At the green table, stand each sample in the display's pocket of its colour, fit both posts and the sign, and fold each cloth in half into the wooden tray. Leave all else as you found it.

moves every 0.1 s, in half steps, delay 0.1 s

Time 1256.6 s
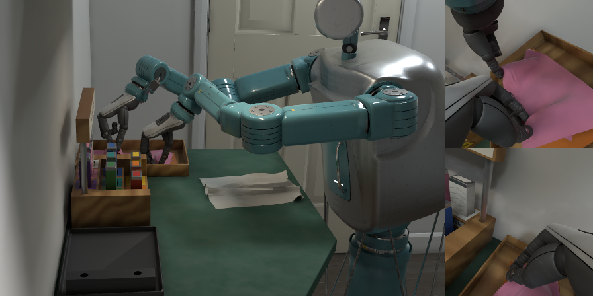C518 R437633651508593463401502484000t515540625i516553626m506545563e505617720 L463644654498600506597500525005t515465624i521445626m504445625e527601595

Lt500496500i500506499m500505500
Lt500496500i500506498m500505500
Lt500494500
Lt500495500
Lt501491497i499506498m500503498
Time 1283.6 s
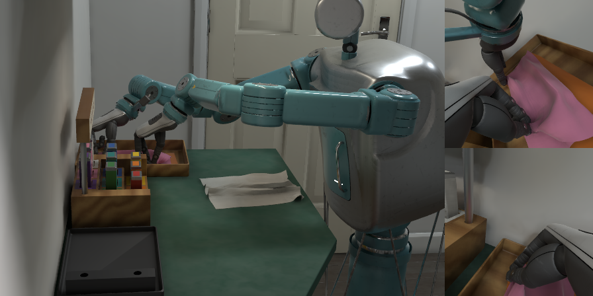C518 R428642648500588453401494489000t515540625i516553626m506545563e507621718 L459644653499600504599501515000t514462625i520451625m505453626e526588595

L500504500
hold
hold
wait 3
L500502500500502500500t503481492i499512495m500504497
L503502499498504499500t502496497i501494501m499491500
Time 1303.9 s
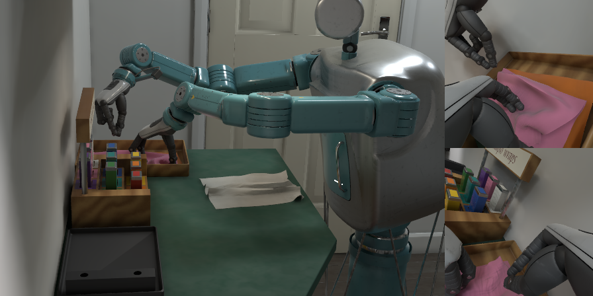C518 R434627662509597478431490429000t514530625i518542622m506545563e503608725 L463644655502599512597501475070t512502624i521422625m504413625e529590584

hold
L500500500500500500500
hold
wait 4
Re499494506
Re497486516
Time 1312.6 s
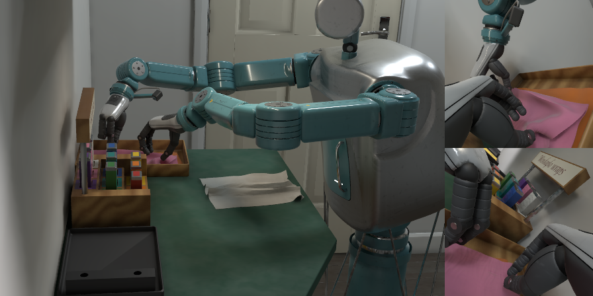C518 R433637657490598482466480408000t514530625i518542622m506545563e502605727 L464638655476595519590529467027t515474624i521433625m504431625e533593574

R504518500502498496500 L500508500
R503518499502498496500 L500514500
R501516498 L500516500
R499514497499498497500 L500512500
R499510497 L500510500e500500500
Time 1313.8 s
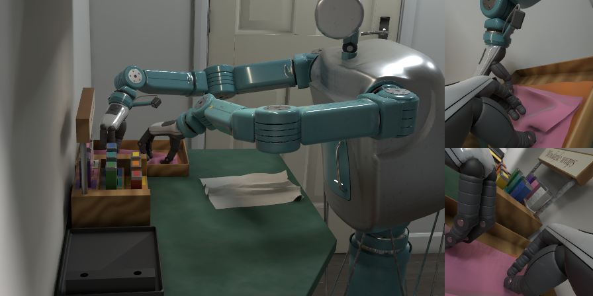C518 R434643657494598483468482407000t514530625i518542622m506545563e503607724 L464642655476595519590529467030t515476624i521431625m504430625e533595574

hold
R500502500
hold
R500502500 L500502500
R500502500
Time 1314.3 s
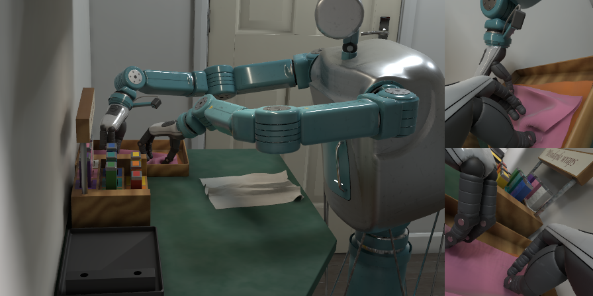C518 R434643657494598483468482407000t514530625i518542622m506545563e503607724 L464642655476595518590529467030t515476624i521431625m504430625e533595574

R500504500
hold
R500502500
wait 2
R500502500 L500502500
hold
R500504500
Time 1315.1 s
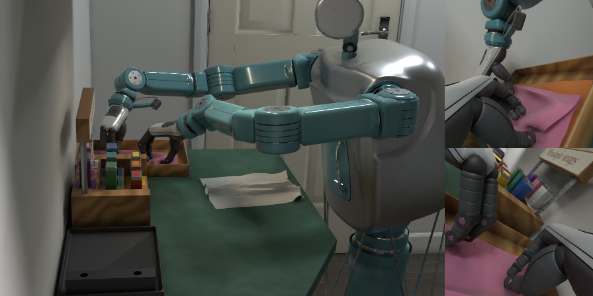C518 R434644657494598483468482407000t514530625i518542622m506545563e503607724 L464643655476595518590529467030t515476624i521431625m504430625e533595574

hold
L500502500
hold
R500504500 L502502501499502502500
L504502500499506502500
L507502499500510500500
L508502497500510500500
L508502497500510500500
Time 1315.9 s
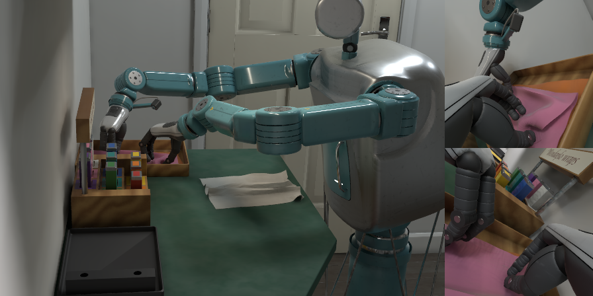C518 R434644657494598483468482407000t514530624i518542622m506545563e503607724 L465643655476595519588529464029t515475624i521431625m504430625e534595573

L507502499500510500500t499502501
L507502499500508500500
L507500499500508500500t499503501
L507502499501510498500t500504501
L508502497501510498500
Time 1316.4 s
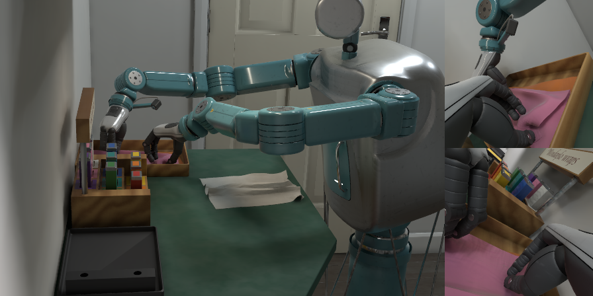C518 R434644657494598483468482407000t514530624i518542622m506545563e503607724 L467643655478595521585529456028t515474624i521431625m504430625e535594571

L508502497500510500500t500504500
L507502499500510500500t500504500
L507502499500508500500
L507502499500508500500
L508502497500510500500t501504500
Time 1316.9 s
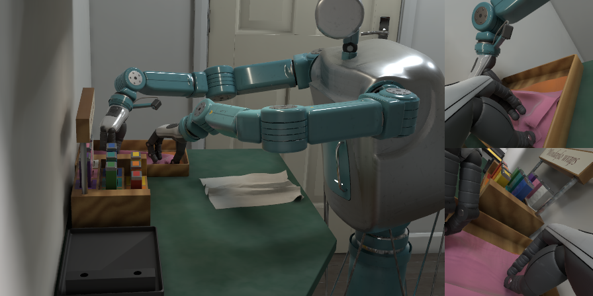C518 R434644657494598483468482407000t514530624i518542622m506545563e503607724 L469643654480595523581529449030t515475624i521431625m504430625e536593569

L508502497500510500500
L505500498500508500500t501504501
hold
L500502500
hold
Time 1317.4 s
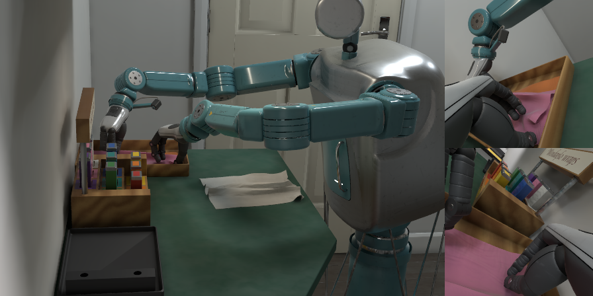C518 R434644657494598483468482407000t514530624i518542622m506545563e503607724 L471643654482595524577529443031t515477625i521431625m504430625e537591568

hold
Lt500502500
R498502499
L500502500
R500500500 L500498500
R500498500 L499496502
R500494500 L499492502t500501500
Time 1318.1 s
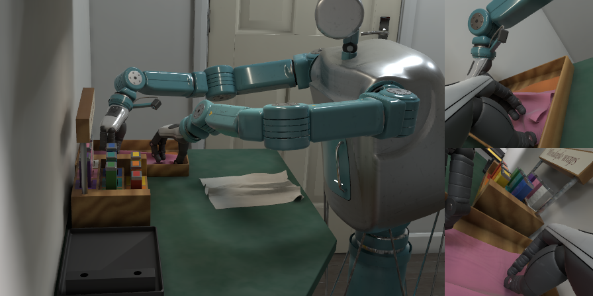C518 R434644657494598483468482407000t514530625i518542622m506545563e503607724 L471643654482595524577529443031t515477624i521431625m504430625e537591567

R500488500 L500488500t500499500
R500482500 L500484500t500498500
R500480500 L500480500
R500476500 L500474500
R500472500 L500472500
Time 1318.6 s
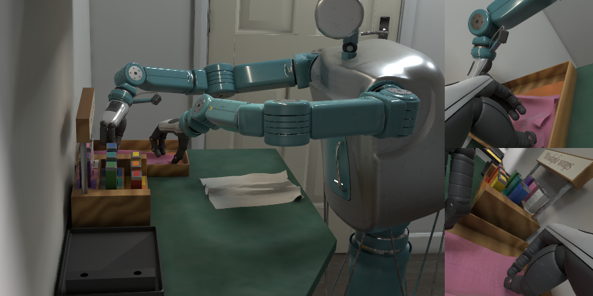C518 R434640657494598483468482407000t514530625i518542622m506545563e502606724 L471639654482595524577529443030t515476625i521431625m504430625e537589567

R506470501503498499500 L507470499498504499500
R516472503505492498500 L521472496494514498500
R524474504507486499500 L531474494491520496500
R528476501507486499500 L535476493489522495500e511460494
R530480502507486499500 L538480492487522494500
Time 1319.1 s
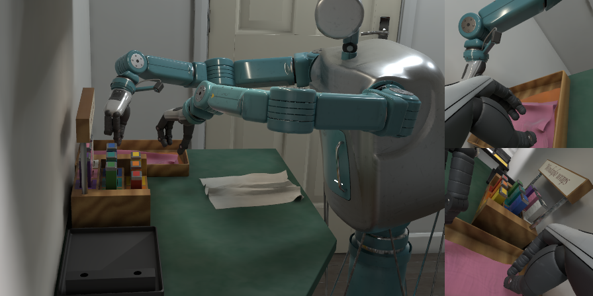C518 R437632658495599486474485405000t514530625i518542622m506545563e502602725 L476631653486597521571525434030t515476625i521431625m504430625e538582566

R532484503507486499500 L540484493489522495500
R533486503507486499500 L540488493489520495500
R533488503505488498500 L541492491489518495500
R535490504505488498500 L543496492491518496500
R535492504505488498500 L543498492492518494500
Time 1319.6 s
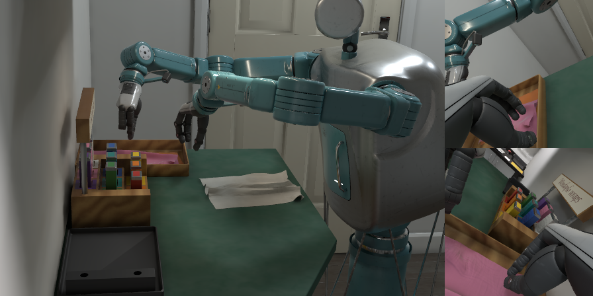C518 R446628658498600491485491401000t514530625i518542622m506545563e502601728 L487628650492599513558515420030t515476625i521431625m504430625e541577563

R535492504507488499500 L543498490492516494500
R536492502505488498500 L543498492491516496500e511490490
R537492505505488498500 L543498492491518496500e510488491
R537494505505488498500 L543500492491518496500
R536494502507488499500e501492513 L543500492491518496500
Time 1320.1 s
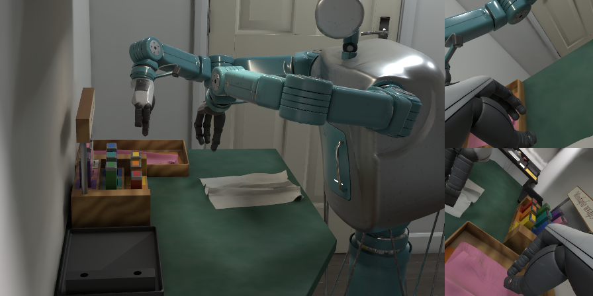C518 R456626660499600497496497400000t514530625i518542622m506545563e502601732 L499628648497600506545506411030t515476625i521431625m504430625e544575560

R536492502507488499500 L543498492491516496500
R527492503504490500500 L534498493493512497500
R514498502 L517500496496506498500
hold
hold
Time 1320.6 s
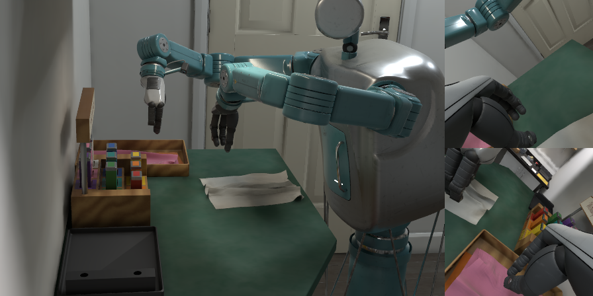C518 R463625661499600501504501400000t514530625i518542622m506545563e502600735 L507627646500600500535500407030t515476625i521431625m504430625e546574559

hold
Rt500499500i500502501
Rt500491501i498515504m500496510
Rt500479502i498539506m498506540
Rt501465500i502553503m498540559
Rt501470498i504550498m497557550
Rt501481497m498551522
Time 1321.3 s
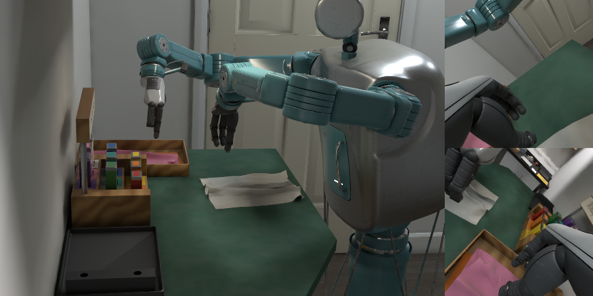C518 R463625661500600501504501400037t514510627i517574629m505549603e502600735 L507627646500600500536500407030t515476625i521431625m504430625e546574559

Rt500489497m501526503
Rm501515499
Ri501503499
hold
hold
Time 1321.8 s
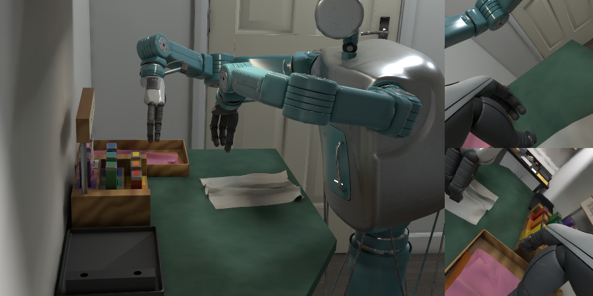C518 R463625661500600501504501400096t515488623i521604625m504605625e502600735 L507627646500600500536500407030t515476625i521431625m504430625e546574559

hold
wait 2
B495503500
B485510500
R503498499 B474517500
R503496497500500500500 B469519500
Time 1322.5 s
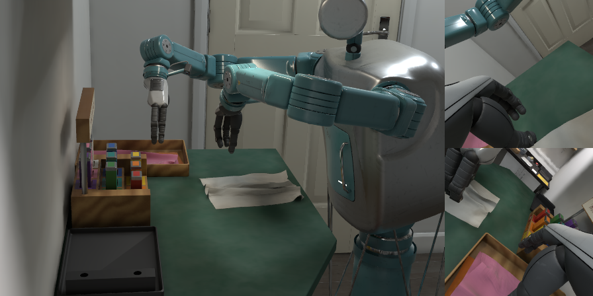C518 R467625659500600500504500400096t515488623i521605624m504606625e505600734 L511628644500600500536500407030t515476625i521431625m504430625e549574558

B474516500
B487508500
hold
hold
hold
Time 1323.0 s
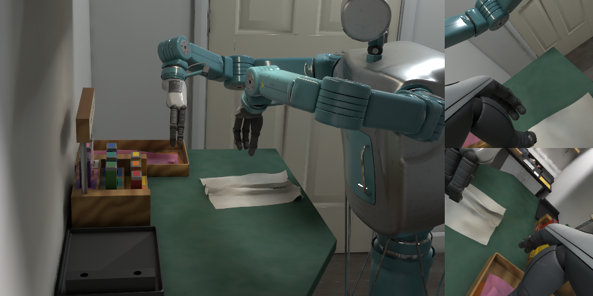C518 R477625655500600500504500400096t515488623i521605624m504606625e517600729 L521628641500600500536500407030t515476625i521431625m504430625e561574553

hold
hold
hold
hold
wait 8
R504500495t500507502i500498501m500497500 L503500497t500502500i500497500m500498500
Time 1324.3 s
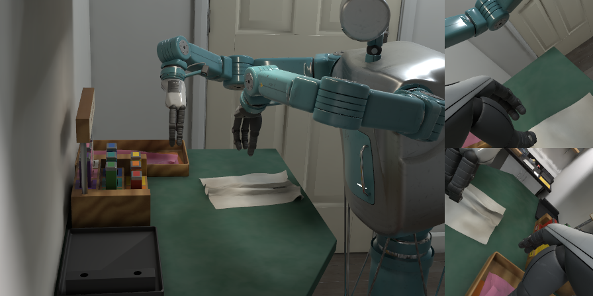C518 R477625655500600500504500400096t515488623i521605624m504606625e516600729 L521627641500600500536500407030t515476625i521431625m504430625e560574553

R510500491t500513502i500492501m500492500 L504502495t500508500i500491500m500492500
R519502482500498500500t500516501i500488501m500488500 L508502491500502500500t500513500i500486500m500487500
R526504476t500512500i500488500m500488500 L514504488t500512500i500488500m500488500
R531504468500498500500t500509499i500490499m500488500 L518504484500504500500t500508500
R536504461500496500500i500497500m500490500 L521504483500504500500
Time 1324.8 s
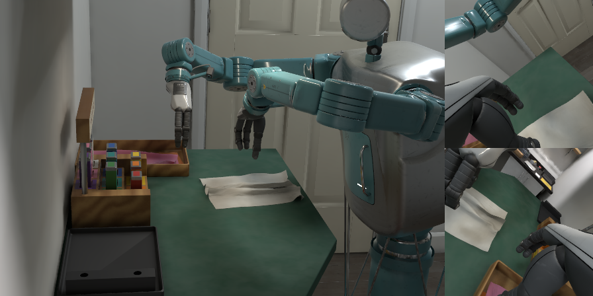C518 R481626651500600501505501400073t515504624i521591626m504593625e516601729 L523628639500600500535500406056t515488625i521417625m504417625e562575552

R541506456t500504500i500495500m500495500 L522506479500504500500
R543506455500496500500t500504500i500498500m499500500 L523506477500506500500
R543508455500496500500t500509500i500494500m500499500 L525506478500506500500
R541510455498496499500t500501500i500499500m500499500 L524506480500506500500
R539510454498496499500t500498500i500499500m500498500 L524508480500506500500
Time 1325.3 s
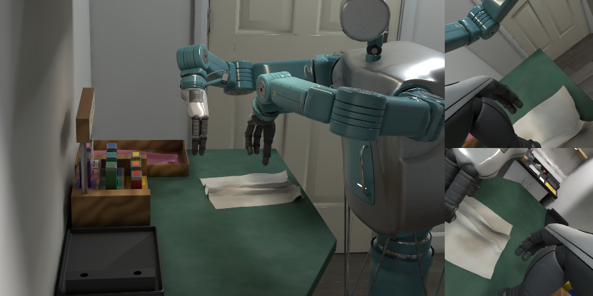C518 R492627639500600501508501400057t515513624i521584625m504586625e516603724 L529630633500600500530501405059t515490625i521416625m504416625e567577546

R538510453500494500500 L524508480498506499500
R535510454500494500500m500499500e499498471 L523508482498506499500
R533512458500496500500 L521510483501506498500
R531512463500496500500 L518510484501506498500e520502485
R528514466498496499500 L519510486500506500500e515502491
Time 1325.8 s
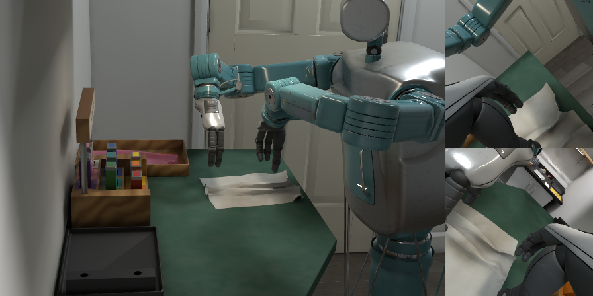C518 R502630627500600501513501401060t515510624i521584625m504585625e516604716 L535632628500600500525500403059t515490625i521416625m504416625e572580541

R523514471498496499500 L516510489
R519516476500496500500 L512512492500504500500
R518516479500496500500 L509510493500506500500
R515514485500496500500 L509510495
R511512490 L506510496498504499500
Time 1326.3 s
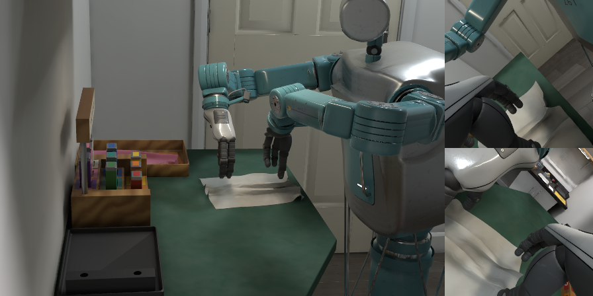C518 R507634621500600500516500401060t515510624i521584625m504585625e517606710 L539635626500600500520500402059t515490625i521416625m504416625e575581539

R508512491500498500500 L503508497
R505508493 L502506501500502500500
R502506496 L502504501
hold
hold
